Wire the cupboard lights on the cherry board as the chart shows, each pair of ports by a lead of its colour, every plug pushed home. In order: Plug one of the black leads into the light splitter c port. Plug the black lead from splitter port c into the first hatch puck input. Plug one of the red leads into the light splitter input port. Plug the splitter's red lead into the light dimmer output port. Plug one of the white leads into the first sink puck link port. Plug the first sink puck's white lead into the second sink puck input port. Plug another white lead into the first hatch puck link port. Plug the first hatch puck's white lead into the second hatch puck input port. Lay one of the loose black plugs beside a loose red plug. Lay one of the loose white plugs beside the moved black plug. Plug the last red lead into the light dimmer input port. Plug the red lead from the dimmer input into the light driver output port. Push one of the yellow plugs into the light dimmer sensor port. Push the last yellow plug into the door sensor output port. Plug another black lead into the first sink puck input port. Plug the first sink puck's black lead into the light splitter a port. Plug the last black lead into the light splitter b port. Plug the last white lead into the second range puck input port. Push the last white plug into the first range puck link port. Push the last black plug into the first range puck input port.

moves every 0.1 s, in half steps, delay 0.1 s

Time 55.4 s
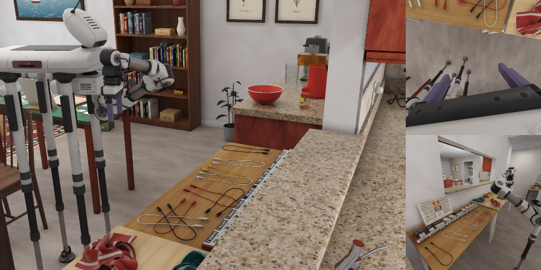C519 R412616639500600500493500400110e453588713

hold
R500496500
R500484500e500484500
R500468500e500466500
R500452500e500454500
R500444500e496450499
R500448500e496452499
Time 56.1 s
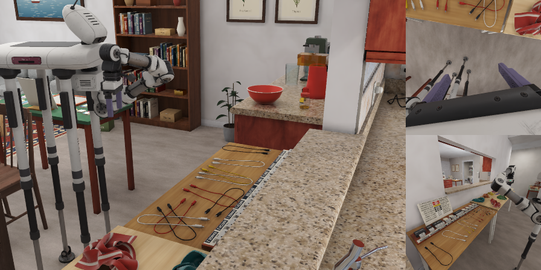C519 R413610639500600500493500400110e452583713

R500454500e500456500
R500458500e502458500
R500456500e500456500
R500458500e500458500
R500458500e500458500
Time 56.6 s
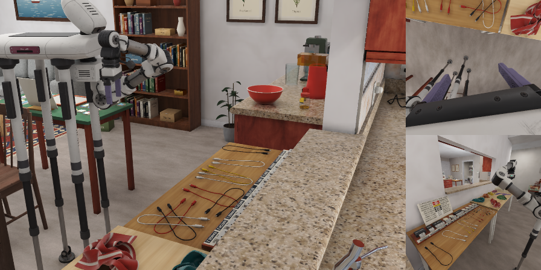C519 R412597639500600500493500400110e452571713

R500462500e502460500
R500472500e504464501
hold
hold
hold
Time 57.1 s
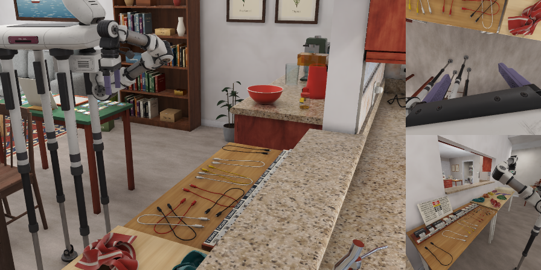C519 R412589639500600500493500400110e453562713

hold
hold
hold
B504501496
B514502487
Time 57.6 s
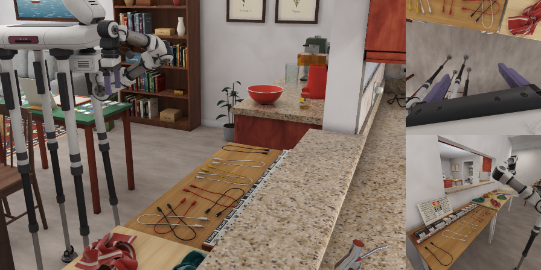C519 R413589639500600500493500400110e453562713

B527504474
B541506461
B553508451
B561509443
B565509439
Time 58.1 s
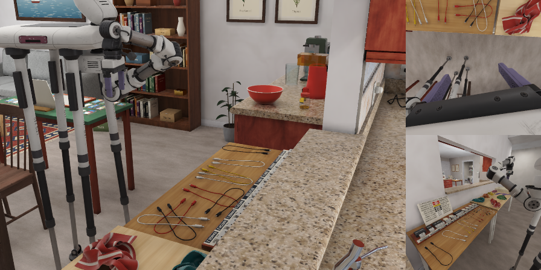C519 R418589629500600500481500402110e464562701

B565509438
B563508440
B557507446
B548506454
B535505466
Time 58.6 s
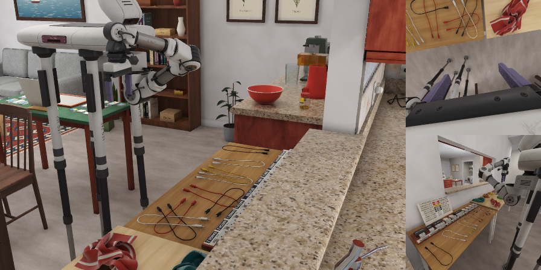C519 R424589611499600500461500408110e484562671

B521504479
hold
hold
hold
hold
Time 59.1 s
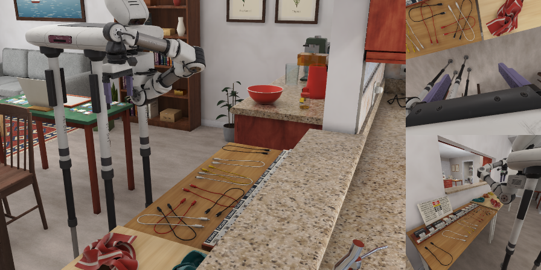C519 R425589607499600500456500410110e489562661

hold
hold
hold
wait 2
R496502501500500502500
R488504502501498508500
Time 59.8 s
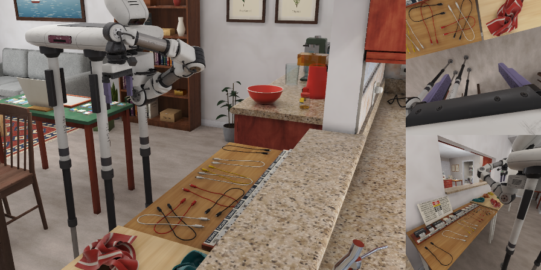C519 R425589607500600500456500410110e489562661

R482506501502496512500e506504503
R473508502504494517500e507502507
R467510505503492523500e507502507
R459508506504490527500e513508508
R452506507507488533500e513510508
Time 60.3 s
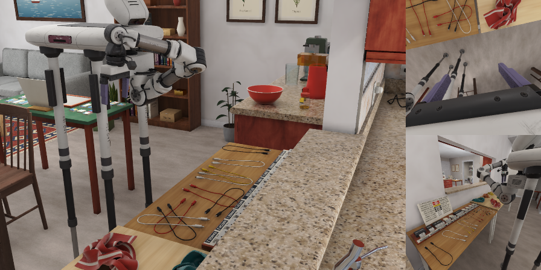C519 R419591608488599502460497408110e491563662

R444502508508484538500e515512508
R440498509512480542500e517514511
R436490511513478546500e518514513
R432482508517474551500e520516515
R433470504522470554500e522518515
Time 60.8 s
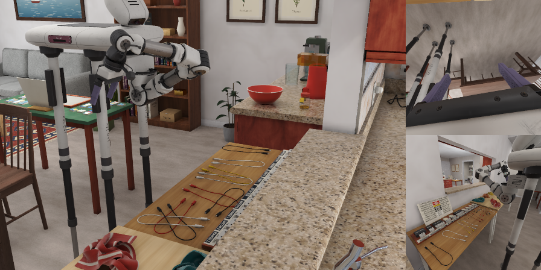C519 R405591610456590506476494403110e494566664

R435458500526466556500e522520515
R440446493531462561500e524522518
R448438484535458564500e525524522
R461428474541454565500e525524522
R475422462547452566500e527526524
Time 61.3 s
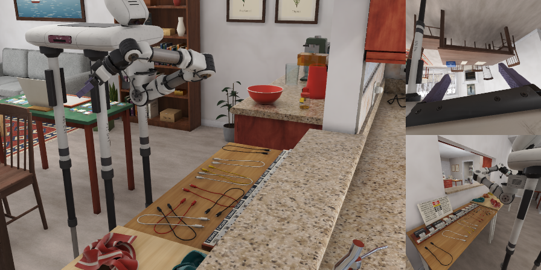C519 R390580610417556504505514401110e500570669

R494420448550448568500e526526526
R516424434556446569500e526528528
R538434421560444570500e526526530
R560448412564442570500e526530530
R581468407568440571500e526530532
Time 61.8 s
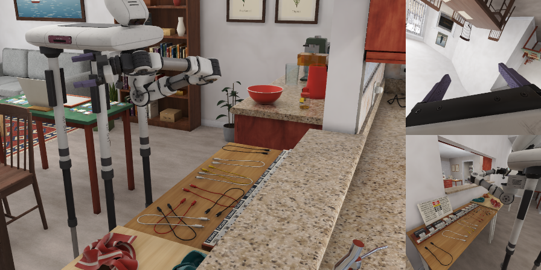C519 R388563598403511480522560423110e506576675

R601492404572440572500
R619518405574440570500
R630548414575440566500
R636578429577438564500e519526535
R639606448578438562500e519530535
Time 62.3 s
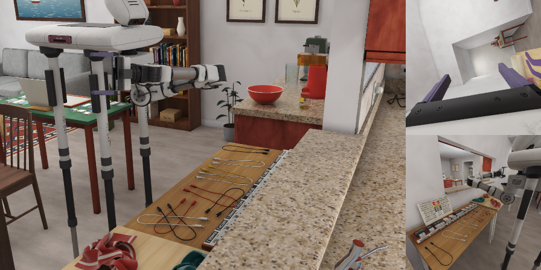C519 R415561572432487427493599490110e512583683

R636630472580438561500e517530535
R630650497579438556500e515526537
R623670527583436555500e514526539
R623696555589432564500e516530545
R618710576589428580500e514530553
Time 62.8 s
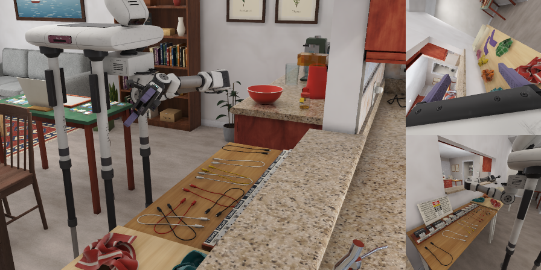C519 R448595567478526406438571534110e516591692

R603696582578428589500e512530556
R584666573562430588500e508528552
R569642563548432582500e507526550
R558624559539432577500e505524549
R550612558534434572500e501522545
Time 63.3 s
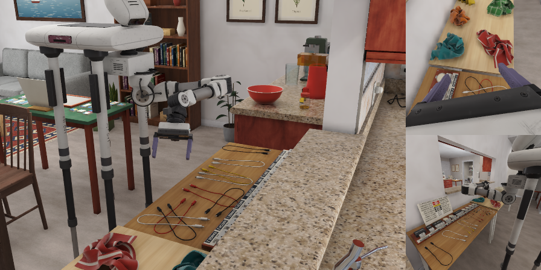C519 R472640585491571430401490504110e520599706

R542600557532436568500e501524545
R536592554531438561500e500522538
R530582553528440555500e499520536
R525574550525444550500e497520534
R519564545523450546500e497518532
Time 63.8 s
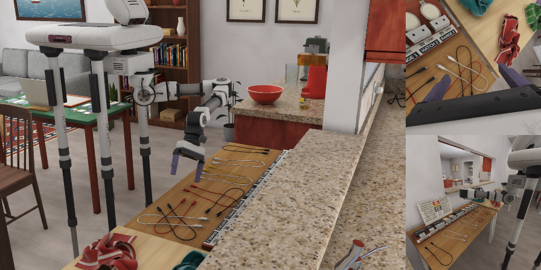C519 R483665599482581444435447445110e520605717

R516556541520454539500e498516528
R513548536519460533500e498508524
R509542534516466529500e497510522
R508534527513472524500e497510520
R507526521509478518500e498506516
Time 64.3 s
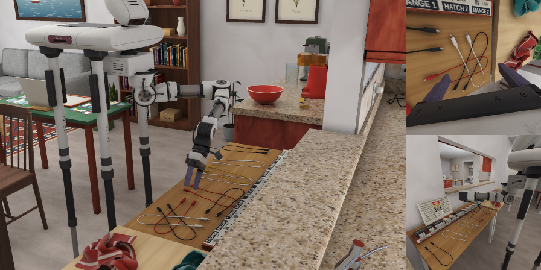C519 R487679609474583451481446418110e519609724

R504518515508484513500
R503510509505490509500
R501506504503494505500
R500502502
hold
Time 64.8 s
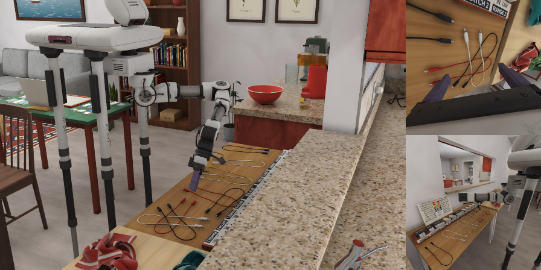C519 R488684612471583452498450414110e519611726

hold
hold
R514500502503492507460
R528500504504482515460
R542502506506472525460
R547504507510466530500
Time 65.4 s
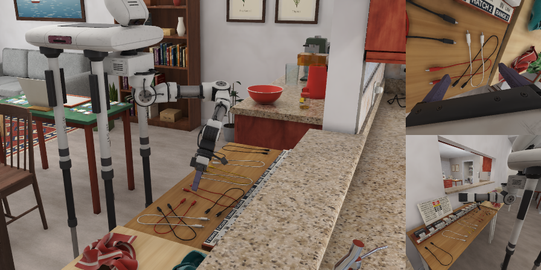C519 R490684613471583452505451413110e519612727

R551506508511462532500e496518516
R549508507511460534460e495516518
R549512507511460534460
R549516507511462534460
R549520507509462532460
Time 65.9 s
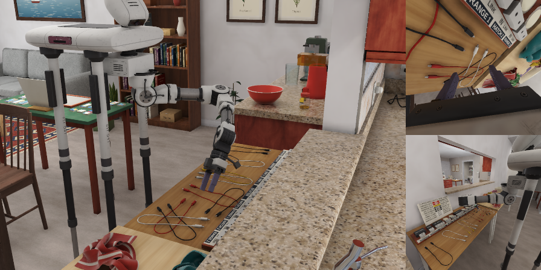C519 R502686615464578449545467417069e517617732

R545524507509462532469
R542530504511462532500
R538534504511462532500
R530534502508470526500
R520528503504480517500e496514499
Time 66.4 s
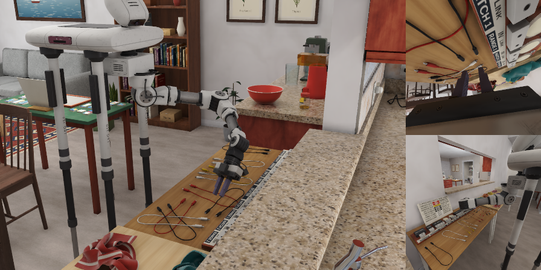C519 R513691616460573444574490433024e516625733

R510518501503490507500e499506496
R506508501e498502500
R502504500500500500500e500502498
Re500500500
hold
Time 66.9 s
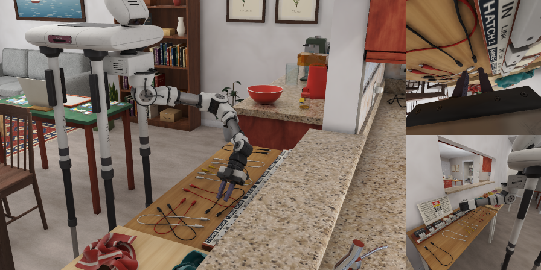C519 R517696616460571442582500443024e515628733

hold
R496512489
R491526478
R486540470500498500500
R489542468
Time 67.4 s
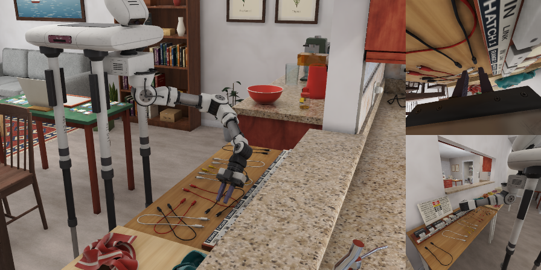C519 R516699614460571442582500443024e515629731

R490538474
R494532483
R497522491
R500514498
hold
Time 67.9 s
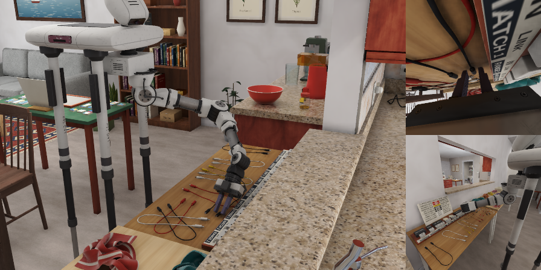C519 R513708609460571441583500444024e515635725

hold
R500502500500498500476
hold
hold
hold
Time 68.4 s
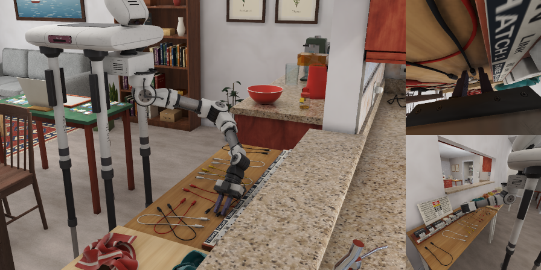C519 R513708609461570441583500445024e515635725

hold
hold
hold
hold
R502490500
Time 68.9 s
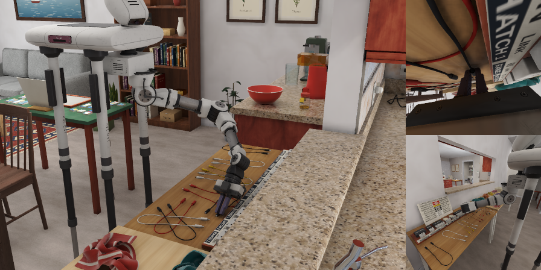C519 R513708609460570441583500445011e515635725

R502478502501502496500e508476501
R505462505504508488500e514450498
R509456509507516479500
R514454514509524467500
R517458519512530459500
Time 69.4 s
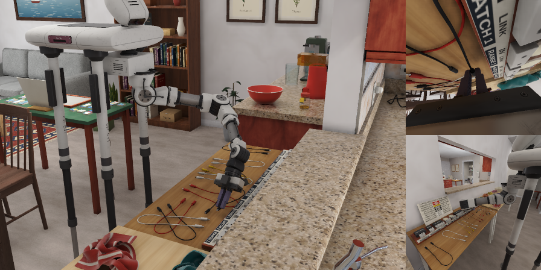C519 R515701610464576446579493439011e517627725

R521458523513532453500
R526460526513532453500
R530464529513532453500
R534468531515532454500e498412486
R536470532515532454500
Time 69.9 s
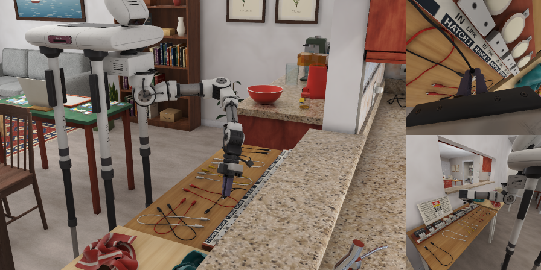C519 R522691616486591462551474418011e519606723

R540470532513530453500
R541474535513530453500
R543478537513532453500
R543482537515532454500
R545486535515532454500e494480513
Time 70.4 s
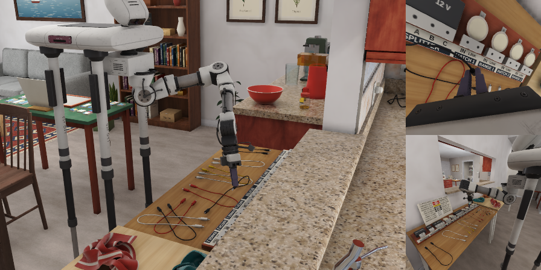C519 R532684625515595472514470406011e517588721

R548490533513532453500
R550496534513532453500e498508526
R550502532513530453500e500518526
R548510528513530453500
R547518521513530453500
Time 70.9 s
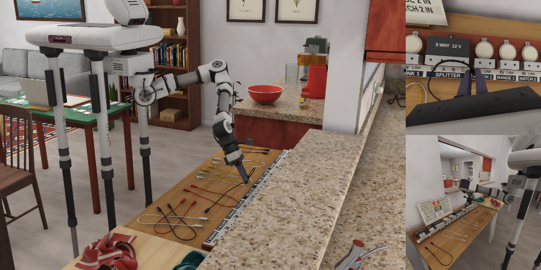C519 R544683633545585473477482404010e516586726

R540526514512530457500
R529528506509522467500
R520526501505514479500
R512518500504508488500
R506512501e501506492
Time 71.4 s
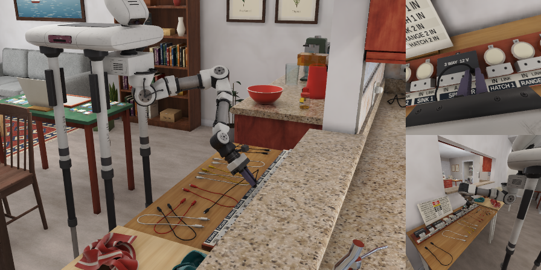C519 R552689635562572469456499410011e518593727

R502504500500500498500
hold
hold
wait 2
R502506498498500498500
R504512499497500495500
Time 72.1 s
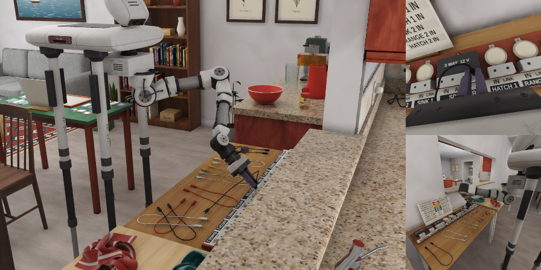C519 R553690635563571469456500410011e518594726

R504516499
R502516500
R500514500
R500514500
R502514500
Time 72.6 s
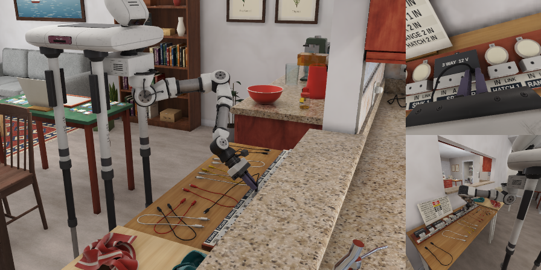C519 R553694635565569468456500410011e518599727

R500516500
R500518500e503508496
R500522500e503508494
R500522500
R500524500
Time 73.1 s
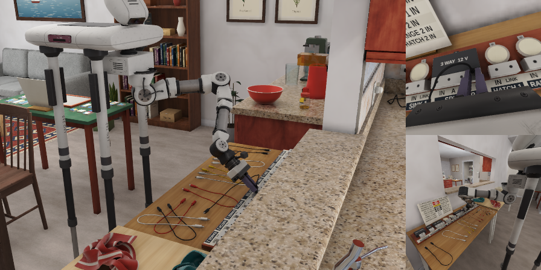C519 R553695635565568467456500410011e519601726

hold
hold
hold
R500506502
R500498502
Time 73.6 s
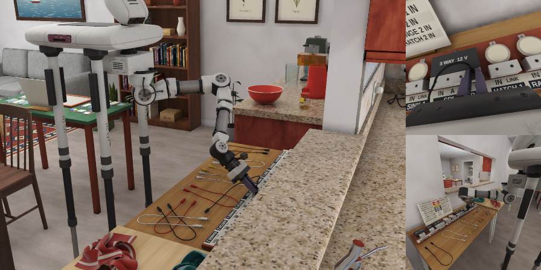C519 R554697635566568467456500410010e519602726

R498496502
hold
hold
R500498500
hold
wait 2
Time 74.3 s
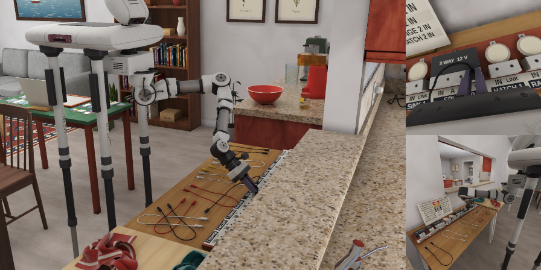C519 R554697635565569468456500410010e519601726

R500498502500500500513
hold
hold
R498500500
hold
hold
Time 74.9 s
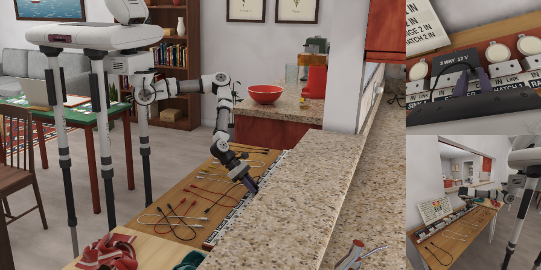C519 R554696635565569468456500410023e519601727

hold
R493486503
R485474506500498500500
R479466507499494508500
R475466506495488518500e494464511
R469470505491480531500e493460509
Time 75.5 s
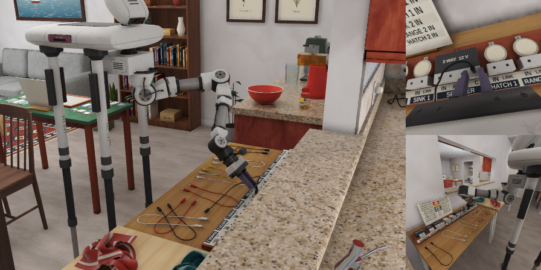C519 R551692636564570469457499410023e518598728

R463472503488472541500e492466513
R458476500485468546500e492476515
R456478497485466548500e492478513
R454482495485466548500
R453484493485466548500
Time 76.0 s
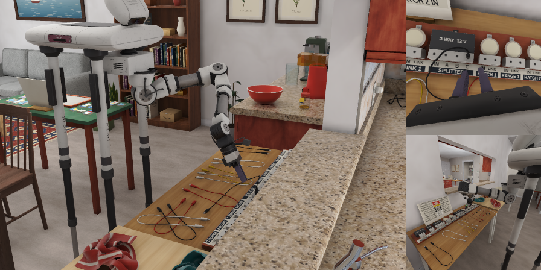C519 R540685637541587474487477404023e516590731

R451488491484468550500
R449492488484468550500
R447498486485468548500e499528518
R447502486487466549500
R448506484487468549500
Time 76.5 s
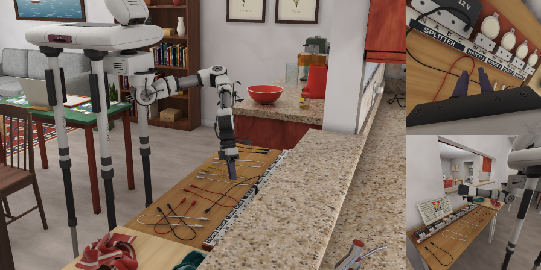C519 R529682635512595470523468408023e516594736

R452510485485468548500
R454516483485466548500
R456520483485466548500
R460524484485468548500e491568521
R466528485485468548500
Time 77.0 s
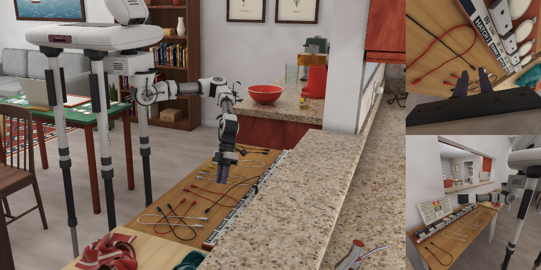C519 R516686630481588457564478426023e515609741

R474532486485468546500
R481536489486470542500
R487534492489478533500
R492530497493486521500
R496520497496492512500
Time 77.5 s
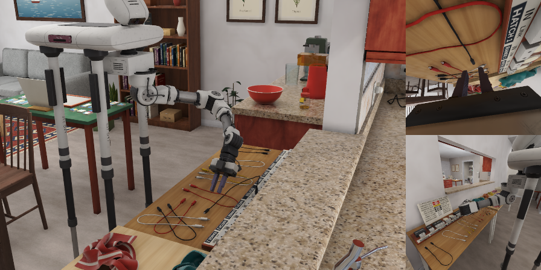C519 R510694627464572441584498446023e511628747

R500512500
R500504500500500500500
hold
hold
R492508487
R482522473500498500500
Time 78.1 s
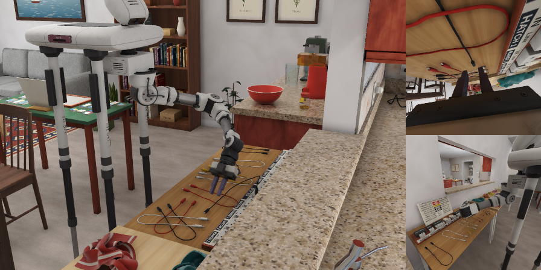C519 R510696627463571440585500448023e509631747

R469540451e512516457
R462552442500498500500e514520446
R467546451500498500500
R480532473
R494518489
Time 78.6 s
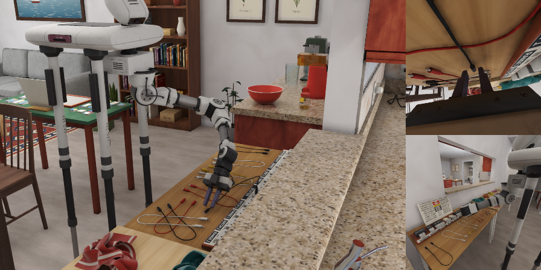C519 R502705617463571439586500449023e512636737

R499512496
hold
hold
R500504500500498500476
hold
hold
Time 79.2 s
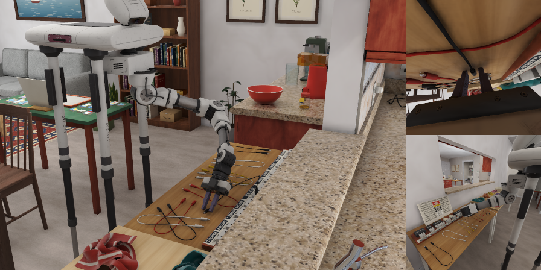C519 R501708615464570439586500449024e512637736

hold
hold
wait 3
R502492500
R502480500501502496500
R506464501504508488500
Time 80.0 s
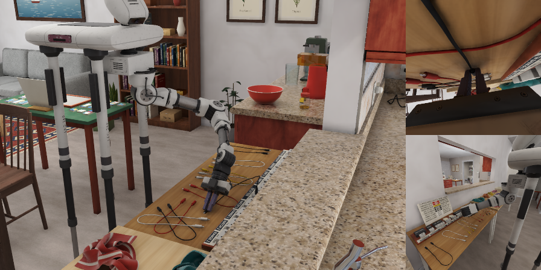C519 R501708615464570439587500450011e511637736

R510456503507516479500
R517452507511524467500e528416476
R523456509514530458500
R527458510515534454500
R531462511515534454500
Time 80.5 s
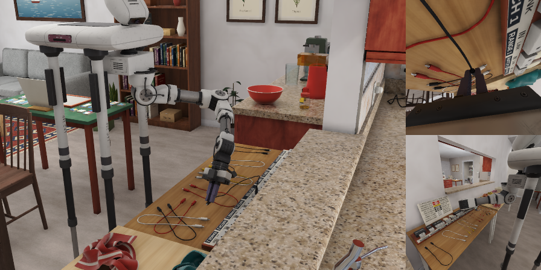C519 R504698616470579447578488439011e517621732

R537464512515534454500
R541466512515534454500
R545468513515534454500e502420472
R549470513515532454500
R551474512515532454500
